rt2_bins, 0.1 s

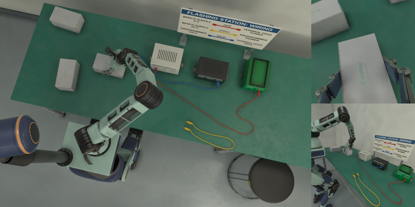R 480 82 809, 2 55 -83, 100 -3 0, 93. Base. Camera 6 -314 2317, 20 5 -98, 22 -98 0

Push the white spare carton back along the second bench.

0 128 128 128 128 128 128 40 128 128 128
